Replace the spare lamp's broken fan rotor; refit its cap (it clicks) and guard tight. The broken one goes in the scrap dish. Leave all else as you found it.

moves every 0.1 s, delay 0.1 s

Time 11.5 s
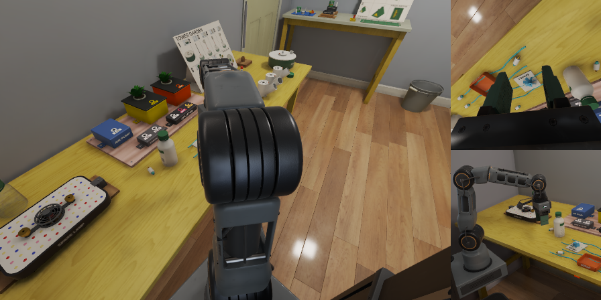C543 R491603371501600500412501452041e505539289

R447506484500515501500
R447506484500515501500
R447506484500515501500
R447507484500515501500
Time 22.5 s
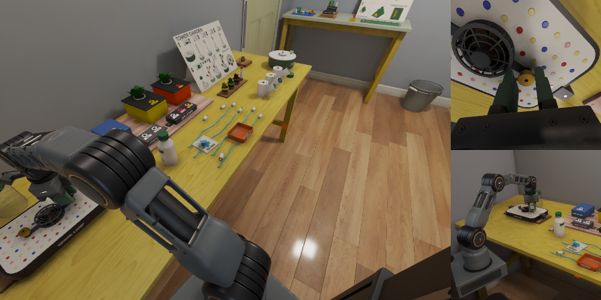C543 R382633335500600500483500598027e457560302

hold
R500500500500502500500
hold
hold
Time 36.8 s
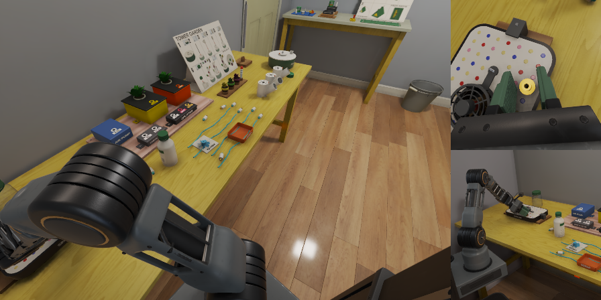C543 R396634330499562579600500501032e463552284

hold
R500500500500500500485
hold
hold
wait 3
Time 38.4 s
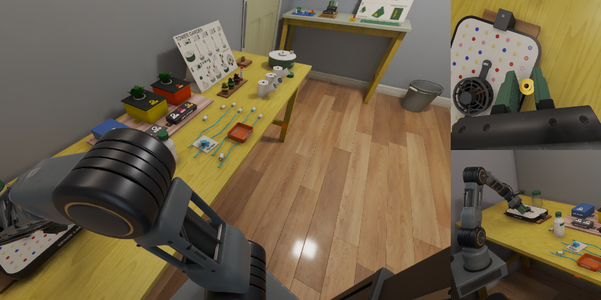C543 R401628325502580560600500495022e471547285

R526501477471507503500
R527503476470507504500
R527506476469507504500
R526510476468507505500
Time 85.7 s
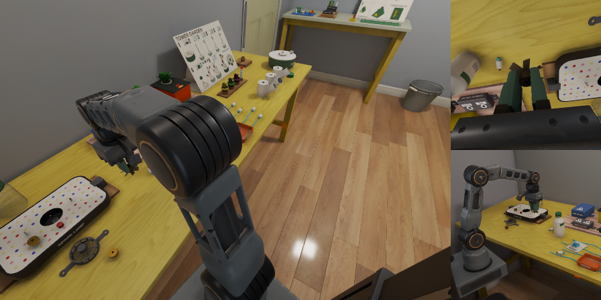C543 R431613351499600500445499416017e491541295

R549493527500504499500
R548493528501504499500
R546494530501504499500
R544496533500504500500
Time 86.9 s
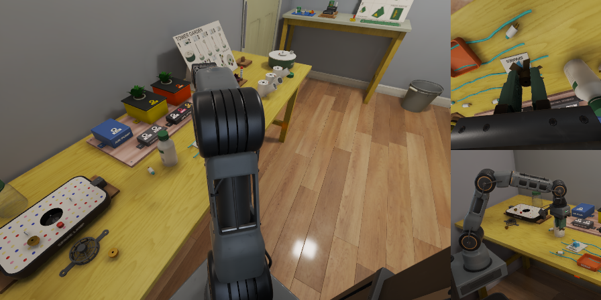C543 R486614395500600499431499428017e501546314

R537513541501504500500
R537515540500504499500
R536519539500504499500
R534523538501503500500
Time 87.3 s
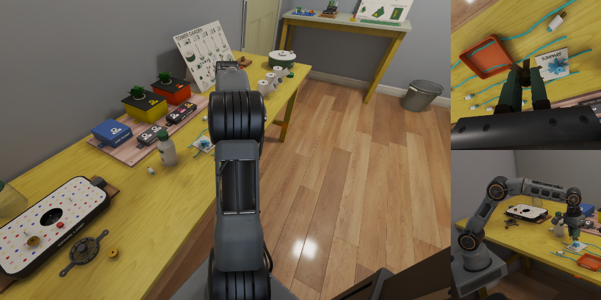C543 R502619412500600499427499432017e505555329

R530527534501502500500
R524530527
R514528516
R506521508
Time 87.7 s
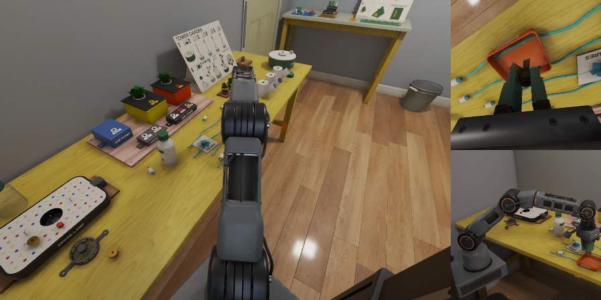C543 R515630426500600500424500435017e511569342

R502510503
hold
hold
R496506501
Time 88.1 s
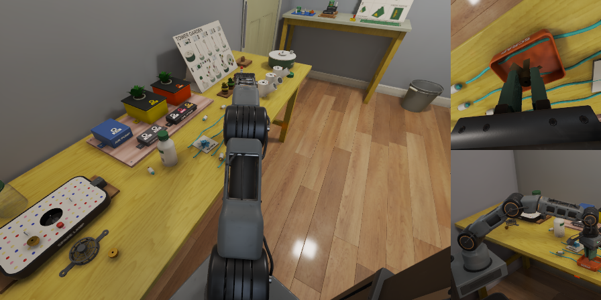C543 R517635428500600500424500435017e511572345

R494512501
R495516501
R498515500
R499512500
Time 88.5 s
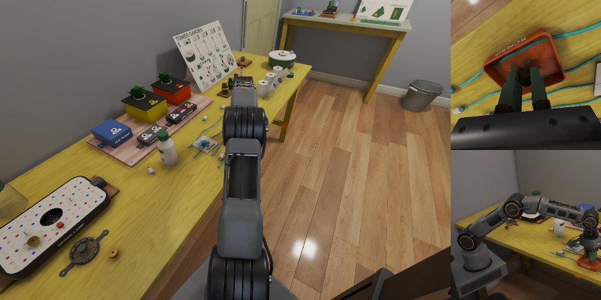C543 R515639429500600500424500435017e511574346

R499508500
R500505500
hold
hold
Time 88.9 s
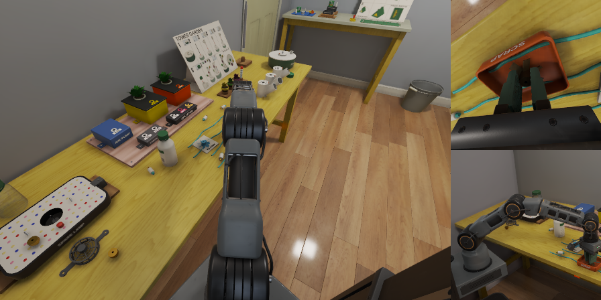C543 R515643429500600500424500435017e511574346

R500500500
hold
hold
hold
R500500500500500500512
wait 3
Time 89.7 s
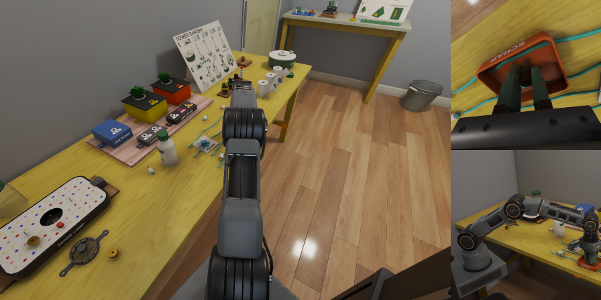C543 R515643429500600500424500435024e511574346

hold
hold
R500497500
R500490500500499500500
R499479500500498500500
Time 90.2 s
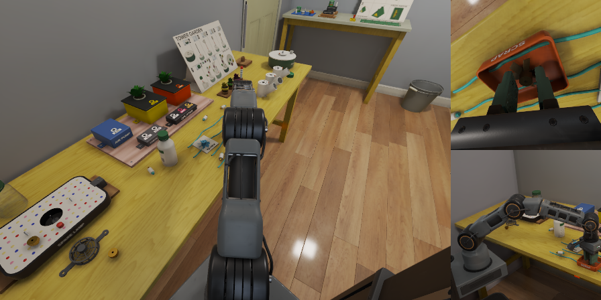C543 R515642429500600500424500434029e511574346

R496466498500496500500
R487462494500493500500
R471472485500492500500
R458485478500492500500
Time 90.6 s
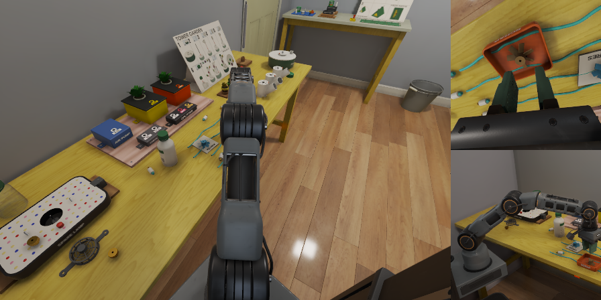C543 R511628427500600500430500429029e509570343

R452494475500492500500
R451499475499492500500
R451501475499492500500
R456506478500492500500
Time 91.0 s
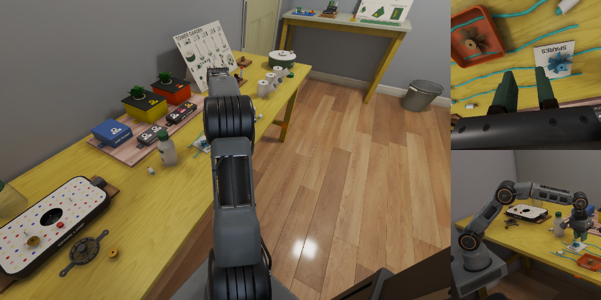C543 R490626416500600500439500421029e501560334

R465519482500492500500
R476528488500493501500
R489526494500495501500
R497517498500497500500
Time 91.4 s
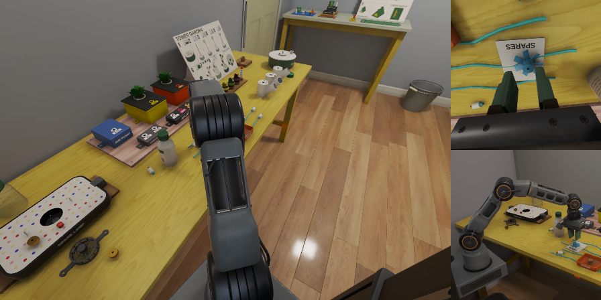C543 R477634409500600500448500415029e496557330

R500508500
hold
hold
hold
R499505501
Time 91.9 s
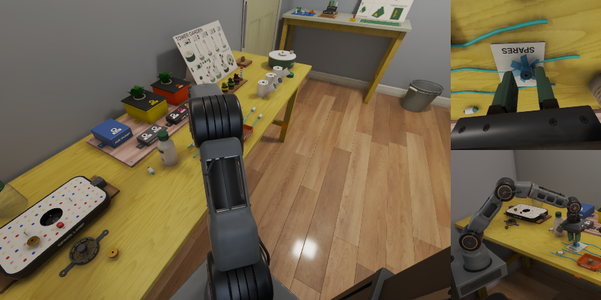C543 R477638409500600500450500414029e495558331

R498510502
R498511501
R499509500
hold
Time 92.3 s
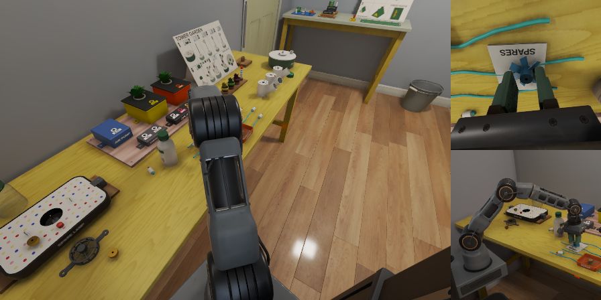C543 R476641409500600500449500414029e495559332

R500502500
hold
hold
R500500500500500500483
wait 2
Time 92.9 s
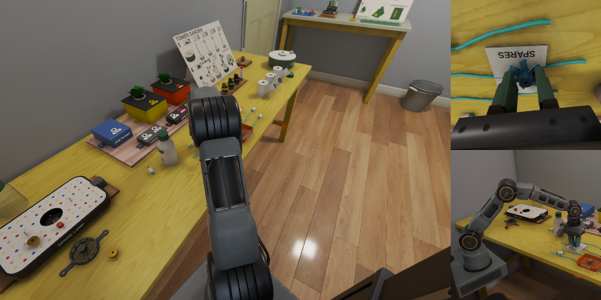C543 R476642409500600500449500414029e494560333

hold
hold
hold
R500493500
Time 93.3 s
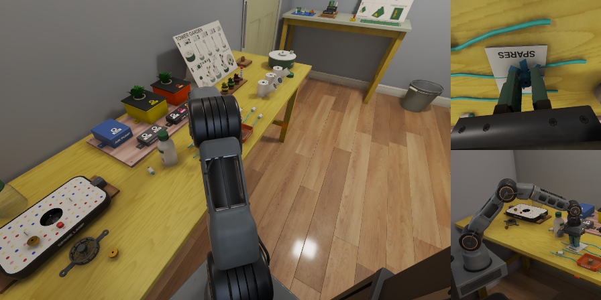C543 R476642409500600500449500414017e494560333

R500482500
R499469498
R498459493
R496456483
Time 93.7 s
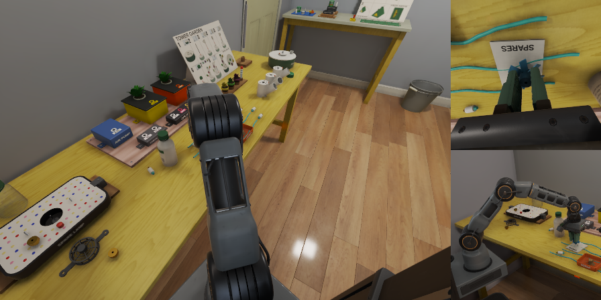C543 R476635409500600500449500414017e495558330

R493459472
R490465464499500500500
R489471459
R487476456
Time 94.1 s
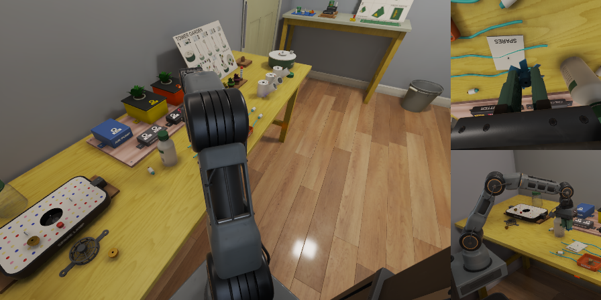C543 R473617398500600501450501414017e496549318

R485480454
R480484454
R475488456
R469494460
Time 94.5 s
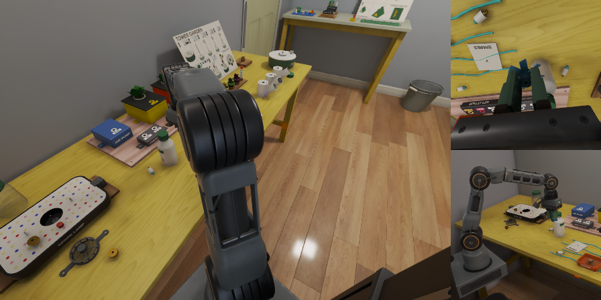C543 R467608378500600500450501414017e498542301

R462501464
R457506469
R455507472500500501500
R455508474
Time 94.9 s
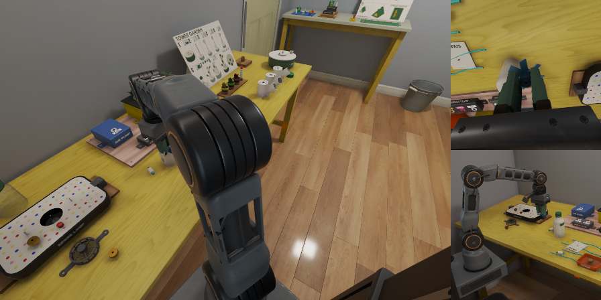C543 R451608362501600500450500414017e497540294

R454509475
R452510476
R453509477
R453509477
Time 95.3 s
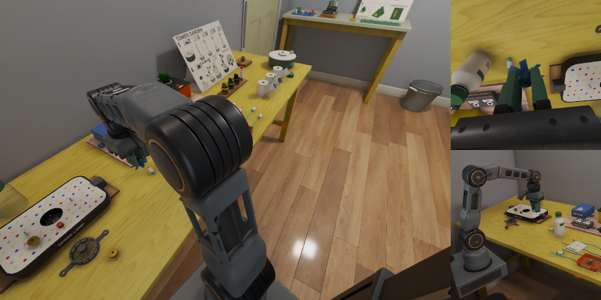C543 R432611351500600500449501414017e492541295

R453510477
R453510477
R453509477
R453510477
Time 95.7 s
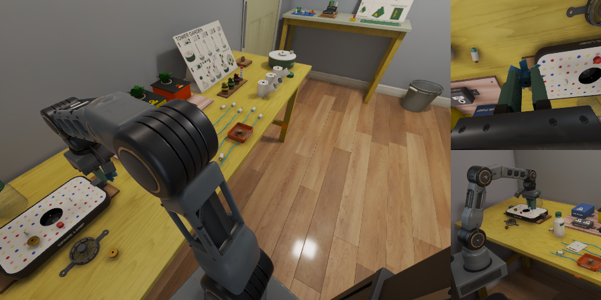C543 R412615341501600500449501414017e481544297

R453512477
R453513477
R454515477
R457518479
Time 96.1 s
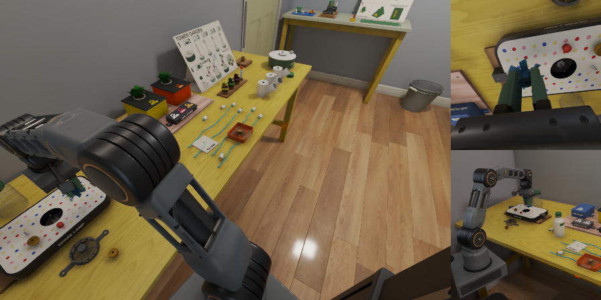C543 R392619331501600500449501414017e467551298

R462521482
R471522486
R483520492
R493513498
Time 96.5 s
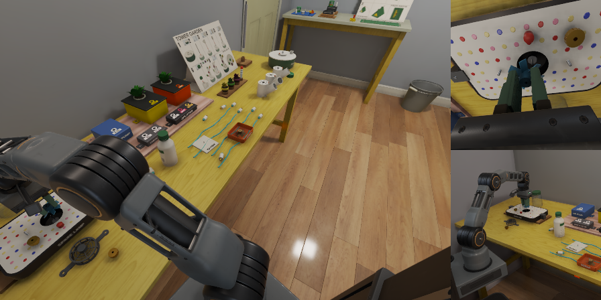C543 R376628322501600500450501414017e455560297

R498505500
hold
R500500500
hold
R500502500
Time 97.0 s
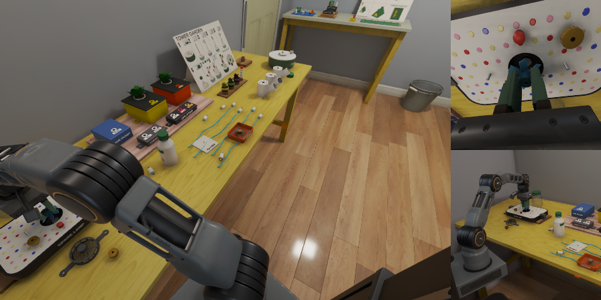C543 R374631322500600500450500414017e453562297

R500504500
R500505500
R500505500
R501505500
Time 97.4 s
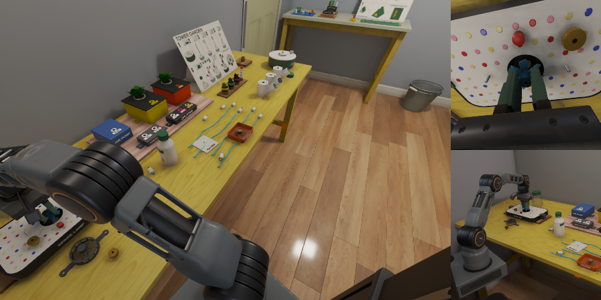C543 R374633322500600500450500414017e453562297

R501507499
R500506499
R500505500
R500506500
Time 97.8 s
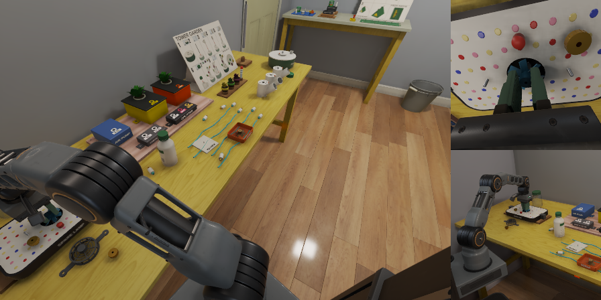C543 R374635322500600500449501414017e452563297

R500506500
R500506499
R500505499
R500506499
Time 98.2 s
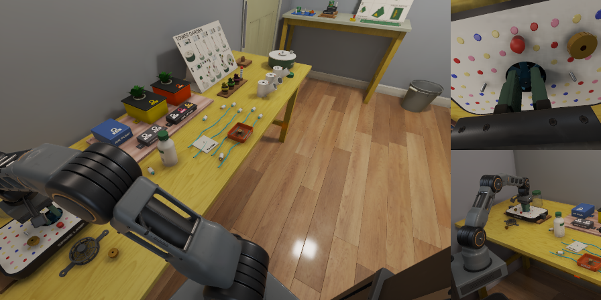C543 R374637322500600500449500414017e452563298

R500507499
R500505499
hold
hold
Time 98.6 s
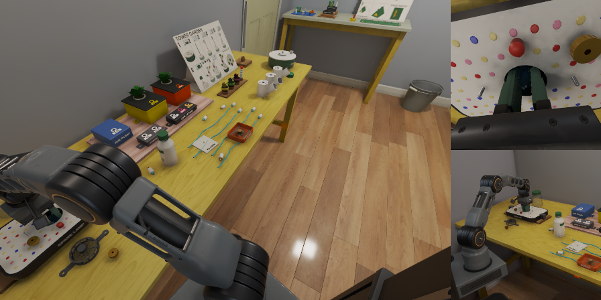C543 R374639322500600500449500414017e451564298

R500500500
hold
hold
hold
R500500500500500500510
R500500500500500500504
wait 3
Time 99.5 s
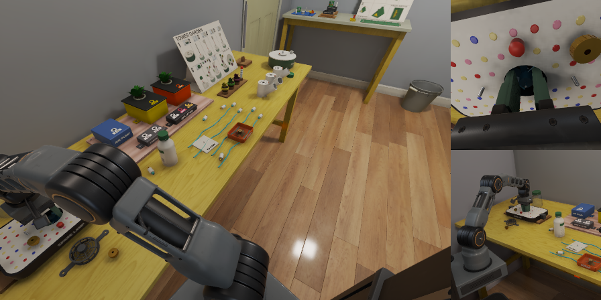C543 R374639322500600500449500414021e451564298

hold
R500498500
R500493499
R503487498
R509482495
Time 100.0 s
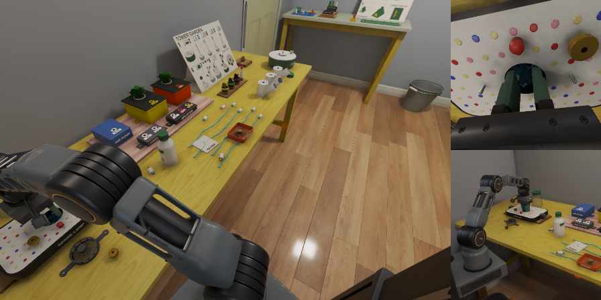C543 R374637322500600500449500414021e452564298

R515482491
R520489488
R522497487
R517499490
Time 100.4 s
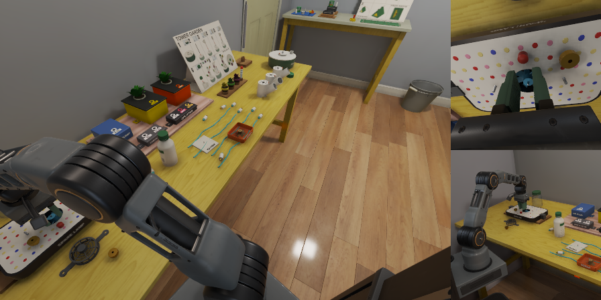C543 R381631317500600500450500414021e458557295

R510500494
R505500498
hold
hold
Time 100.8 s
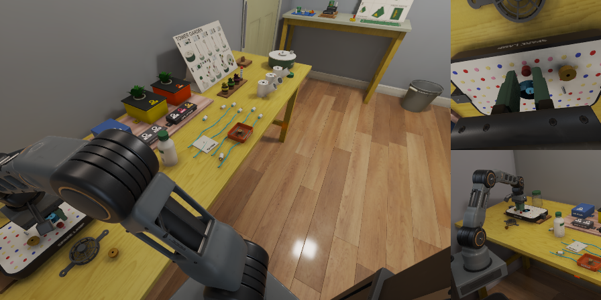C543 R385631315500600500450500414021e462553293

hold
R500504500
R500508499
R499510499
R499509500
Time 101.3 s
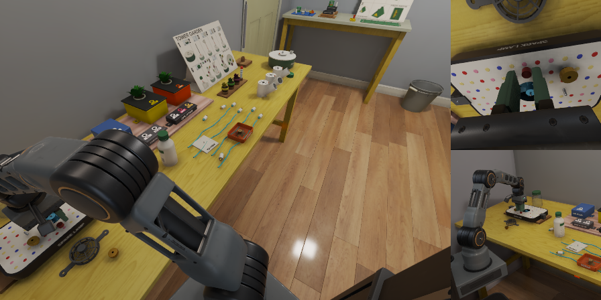C543 R385633315500600500449500414021e462554293

R500508500
R501506500
hold
R500501500
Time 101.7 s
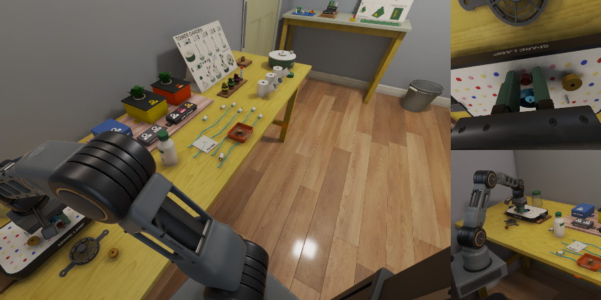C543 R385636315501600500449500414021e461555294

hold
hold
R500500500500500501485
hold
hold
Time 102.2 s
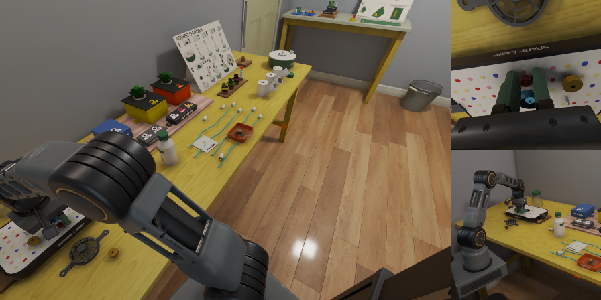C543 R385637315500600500449500414021e461554294

hold
hold
hold
R499496501
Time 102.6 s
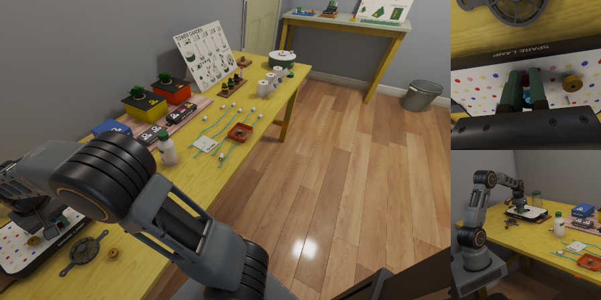C543 R385637315500600500449500414014e461554294

R496489503
R488486508
R477491514
R474499516
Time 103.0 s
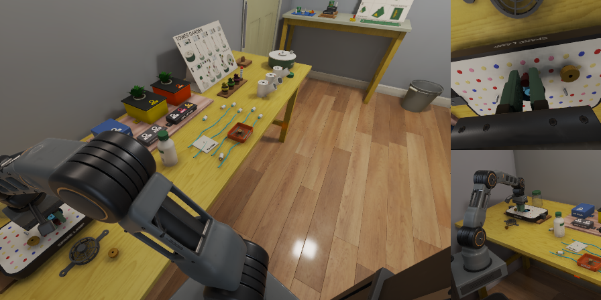C543 R383633317499600500449500414013e460555294

R480505512
R489505507500500500500
hold
hold
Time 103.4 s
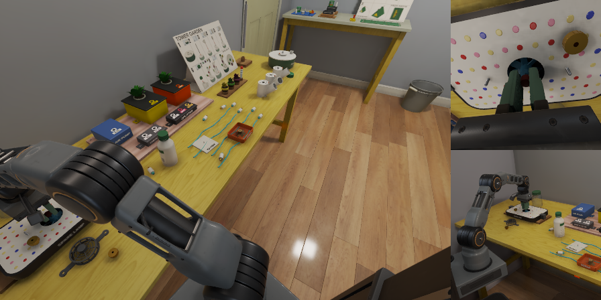C543 R374634322500600500449500414013e453562298

hold
hold
R499500500
R499501500
R500503500
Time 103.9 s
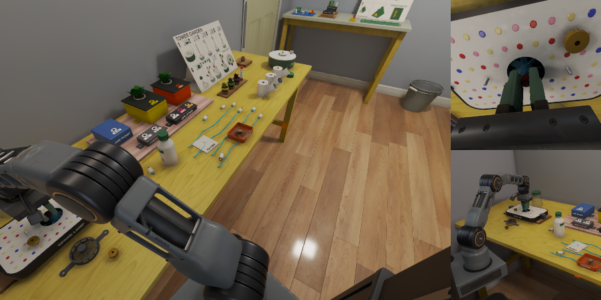C543 R374634322500600500449500414013e452563298

R501504500
R500504500
R500504500
R500504500
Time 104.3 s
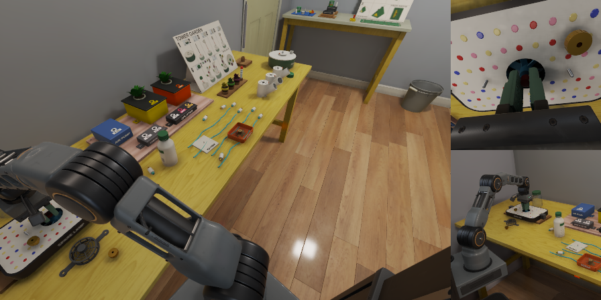C543 R374635322500600500449500414013e452563298

hold
hold
hold
R500502500
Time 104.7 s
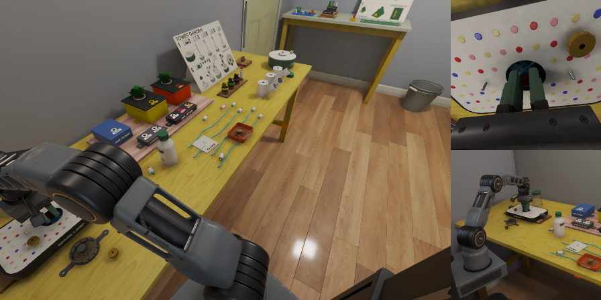C543 R374636322500600500449500414013e452563298

R500505500
R500507500
R500510500
R500512499
R500515499
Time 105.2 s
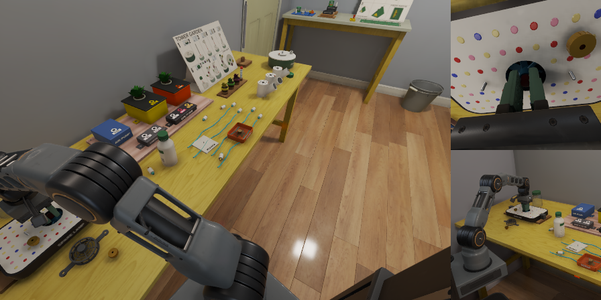C543 R373637322499600500449500414013e451563298

hold
hold
R500518500
R500520500
R500523499
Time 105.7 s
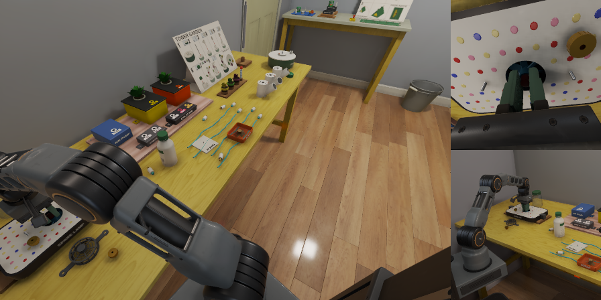C543 R373637322499600501449500414013e451563298

R500525499
R500524499
hold
hold
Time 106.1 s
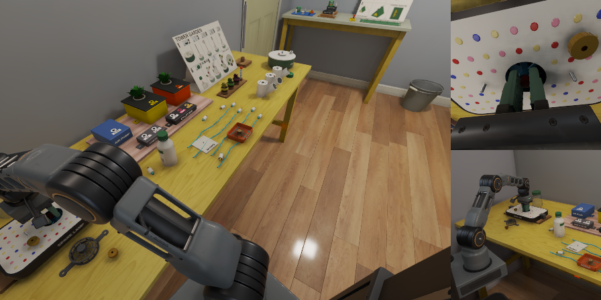C543 R373637322498600501449500414014e451563298

hold
R500519499
R500515499
R500510499
R500505499
R500502499
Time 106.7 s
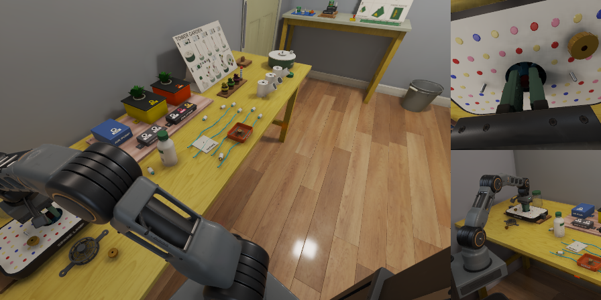C543 R374637322499600501449500414013e451563298

R500498499
hold
hold
R500500500
hold
